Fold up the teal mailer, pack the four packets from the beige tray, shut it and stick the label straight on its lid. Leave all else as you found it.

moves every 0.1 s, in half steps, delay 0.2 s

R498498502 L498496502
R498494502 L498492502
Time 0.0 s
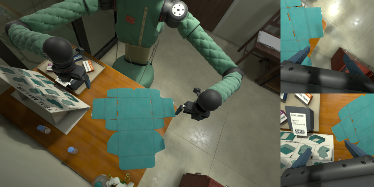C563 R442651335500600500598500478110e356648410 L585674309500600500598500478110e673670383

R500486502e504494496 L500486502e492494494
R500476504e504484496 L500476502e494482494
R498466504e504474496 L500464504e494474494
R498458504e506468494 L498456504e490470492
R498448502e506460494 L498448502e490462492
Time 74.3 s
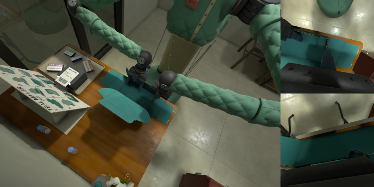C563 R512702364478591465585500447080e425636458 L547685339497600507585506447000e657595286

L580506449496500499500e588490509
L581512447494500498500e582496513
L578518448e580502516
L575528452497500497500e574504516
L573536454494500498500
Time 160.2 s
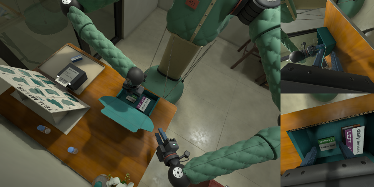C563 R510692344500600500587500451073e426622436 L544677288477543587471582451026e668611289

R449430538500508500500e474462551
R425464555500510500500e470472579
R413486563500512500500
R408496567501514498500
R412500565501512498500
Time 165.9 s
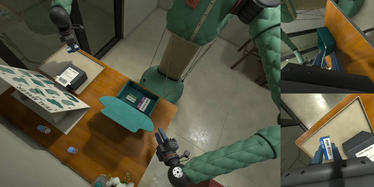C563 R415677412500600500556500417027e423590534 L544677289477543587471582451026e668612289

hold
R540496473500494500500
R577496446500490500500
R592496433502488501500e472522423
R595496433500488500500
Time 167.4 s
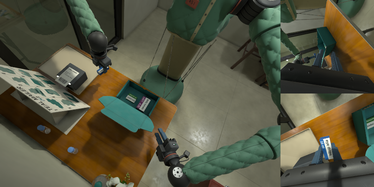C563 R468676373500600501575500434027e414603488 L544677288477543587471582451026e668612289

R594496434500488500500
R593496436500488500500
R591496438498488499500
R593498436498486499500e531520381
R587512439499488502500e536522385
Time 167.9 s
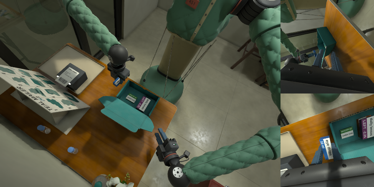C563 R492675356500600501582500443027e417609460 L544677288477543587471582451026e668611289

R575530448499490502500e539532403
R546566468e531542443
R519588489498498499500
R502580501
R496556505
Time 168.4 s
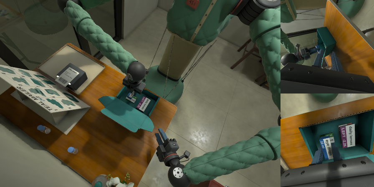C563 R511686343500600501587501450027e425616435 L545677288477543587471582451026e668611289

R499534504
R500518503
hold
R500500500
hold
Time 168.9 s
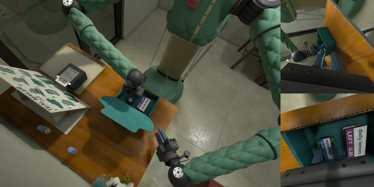C563 R511698343500600500587500450027e427624436 L545677288477543587471582451026e668611289

R500498503
hold
hold
R497498503
hold
hold
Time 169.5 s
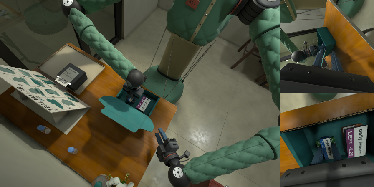C563 R511698343500600500587500450027e427624436 L545677288477543587471582451026e668611289

hold
R500498503500500500515 L484496513500498497500
R500490503500500500513 L466496524499496494500
R500454503 L456494529498494493500
R497414503e492460491 L460494527497494495474
R494396508 L476494517
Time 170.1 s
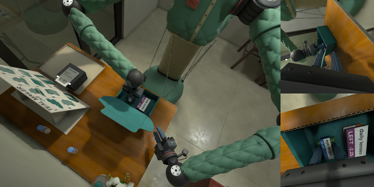C563 R510698343500600500587500450035e427624436 L542677290476544587472583451026e666612289

R487402513500496500500 L494496508498498499500
R478428521491478495500
R466454526482462491500 L502496501499500502500
R457478535479454488500 L502490507488500508500
R451486538477452487490 L506484512476500514500
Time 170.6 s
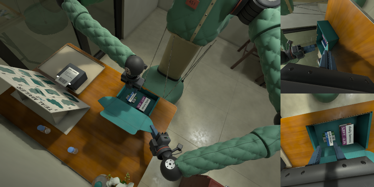C563 R507675345501600497590497456040e422613441 L536676294475546585477583449002e663611288

R447490537477452487500e479484606 L509482515471500517500
R442490533477452487500 L509482515468500518500
R440492526477454487500 L510484513468500518500
R438496519477452487500 L510486513471500517500
R436496515476452488500 L511488514471500517500
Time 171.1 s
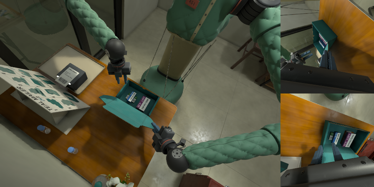C563 R494671354518596481598481501030e415608470 L537674297468559574468567433002e673607289

R437496511476452488500 L511488514468502518500
R443496503476452488500 L512490517468502518500e530482504
R453496491476452488500 L513490518469500516500e527482504
R463496473477450487500 L513492518469500516500e533486506
R474496456477452487500 L512494517471502517500e526490506
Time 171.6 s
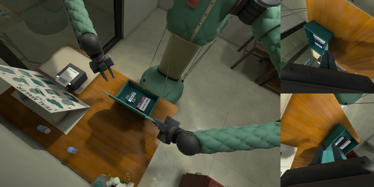C563 R477671357540588474585475547030e415607491 L539671300457572555459539418002e684602290

R482496442476452488500 L510496510481502511500
R488496442478454490500
R495494462487472494500
R502496488494490498500
hold
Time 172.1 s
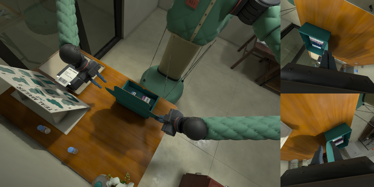C563 R469670346561576479552481583030e416613482 L541670304449576541456518412002e692599292

hold
hold
hold
R503500497
L502496501
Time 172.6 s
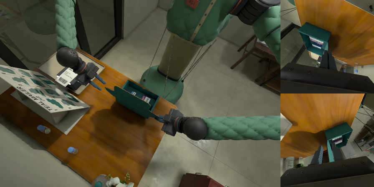C563 R469670344563575480548483586030e416614480 L541670304450576541456518412002e692599292

L502494501
hold
hold
hold
R501498498 L501498498
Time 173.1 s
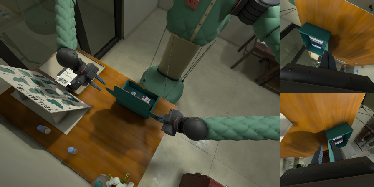C563 R469670344563575480548483586030e416614479 L541670304450576541456518412002e692599292

R499498494e501500480 L500498497 B498500500
R496496492 L498498493 B495500500
R495494491 L496496489 B493500500
R493496487 L493496487497500500500 B491500500
R489496481 L491496482 B489500500
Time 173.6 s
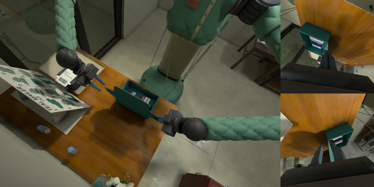C563 R469671343563575480548483586030e416614479 L541670303450576541456518412002e692599292

R489496478 L488498480 B487500500
R488496477 L488498477 B486500500
R486498476 L486498476 B485500500
R486498473 L486496473 B484500500
R486496473 L487496474e469506493 B484500500
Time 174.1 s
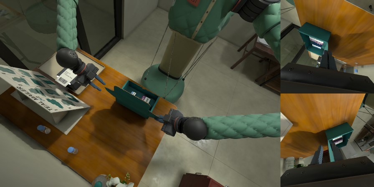C563 R469670343563575480548483586030e420615480 L541670304450576541456517412002e692600297

R488496477 L486496476e469504493 B485500500
R488498477 L486498476e469504493 B485500500
R489498478 L488498477 B486500501
R491496482 L491496482 B488500501
R493496484 L493496484 B490500500
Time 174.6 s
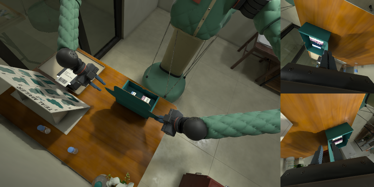C563 R469671343563575480548483586030e425616481 L541670304449576541456517412002e691600303

R494498488 L494498488 B492500500
R496498492 L496498492 B495500500
Re502498481 B497500500
hold
hold
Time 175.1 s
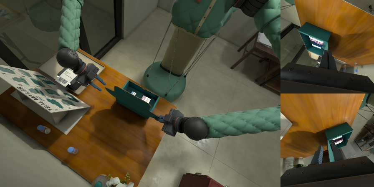C563 R470670343563575480548483586030e428617481 L541670304449576540456517412002e691601306

hold
hold
R518496491
R534494481503500500500
R543494476
R539494477502500501470
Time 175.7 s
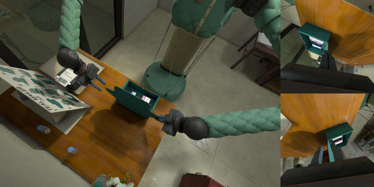C563 R471670343563575480548483586030e428616480 L541670304449576540456517412002e691600307

R523496488
hold
hold
R503496503
hold
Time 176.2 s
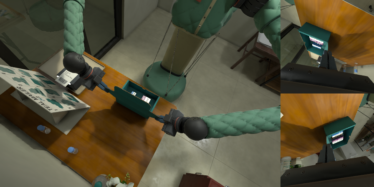C563 R478670338562576481548481586003e429617475 L541670304449576541456517412002e691601307

R504496501500504500500 L503498503497496500500
R508496509499522504500e496494515 L505498509494478498500
R515494520495542509500e489484545 L508496519490458497500
R518492525493550512500e488482557 L510494529487452500500
R520494524491548511500e492488545 L510496529487452500500
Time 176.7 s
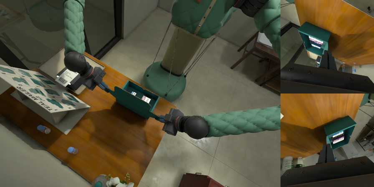C563 R478670338560577477554483582002e429616477 L542670304447577536462517409002e693599307

R519498518492548509500e494490533 L505498525488454498500e503488503
R517498514492548509500e495490525 L503500525490454500500e505530504
R520500514492548509500 L503504525490454502500e505564507
R523498513491548508500 L503502525489450504500e495570506
R527500514489550507500 L500502526489448504500e479568504
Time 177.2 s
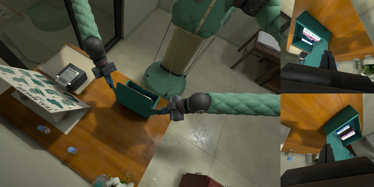C563 R483669344535579450586494550002e426610492 L543669311439579502505506400002e700594308

R526502513488552506500 L496504527488446506500e466566501
R527504509488552506500 L494504526489448507500e454562499
R526504506486554504500 L493506525491448508500
R526504503487552503500 L491506521490450510500
R526504503486552501500 L491506521491448511500
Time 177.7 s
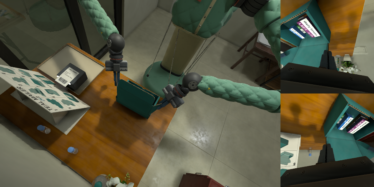C563 R489670347502575434600502505002e427616494 L543670318443574465551498414002e696610309

R526504500484552500500 L488504521493448512500e419562504
R524504499484552500500 L488506521493448512500e415558506
R520508501479538504500 L493510518486462514500e437552511
R515516510470518512500 L503518518475482518500e473548514
R515520517464504519500 L511522519465496521500e495544516
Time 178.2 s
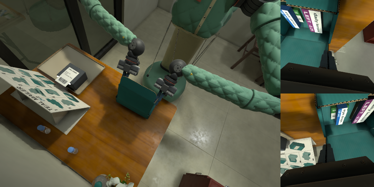C563 R495671348466566432590501456002e434634482 L540671323461565435585499448002e677626310

R513522519461500523500 L513524519462500521500e502542517
R510524516462500521500 L511526514461500523500e498542519
R507526513462500521500 L508528512460500521500e493542518
R505522509471500517500 L507522508469500516500e493534515
R505508504485500509500 L505510504485498509500e497520507
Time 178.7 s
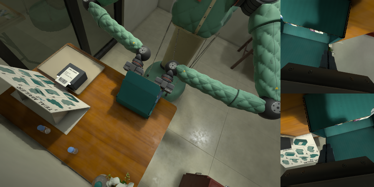C563 R498676351454539420586498449002e439646488 L541676327458540419589502455002e674637314

L504502501e497508503
hold
L504500501500500500500
hold
R502496501498500499528 L502498501
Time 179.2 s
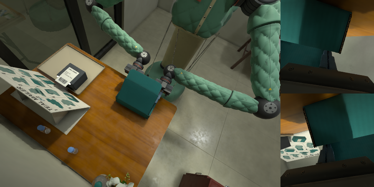C563 R498680352451521415587498450002e441651490 L542680328455521413589502454002e673641316

L502498501
hold
hold
R505496507502500501500
R516486541506496502500e491484518
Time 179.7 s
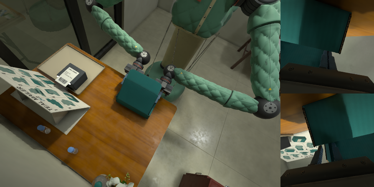C563 R498680352452520415587498450030e441651491 L542680328455520413589502454002e673641316

R522472574512490504500e478462546
R499462584526478513500e458420574
R471458571539466519500e445378587
R457450553546460519500
R459442531548458521500
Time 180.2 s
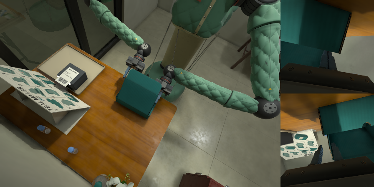C563 R500675364457527414590506457030e436643500 L542680328455520413589502454002e673641316

R469434506546460519500e474402535
R474426484545462518500e485438509
R480420471545462518500e490464484
R481416466545462518500e490472461
R482418465546460519500e489468437
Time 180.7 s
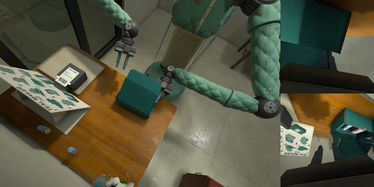C563 R490661370480556420595533499030e427614514 L542680328455520413589502454002e673641316

R486420466546460519538
R506434464546460519500
R530454460546460519500
R554474456546458519500
R572490453546460519500
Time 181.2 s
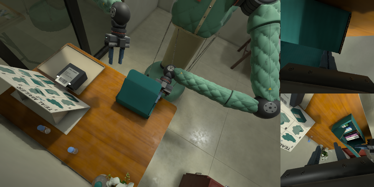C563 R486641361493583444579539547053e424604498 L542680328455520413589502455002e673641316

R582502453542464518500
R589504451537468517500e540484339
R591514451524480512500e545494362
R598520448e548508380
R574516462
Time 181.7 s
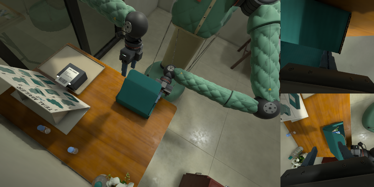C563 R504639348492597478550523583068e430597457 L542680328455520413589502455002e673641316

R533506485
hold
hold
hold
hold
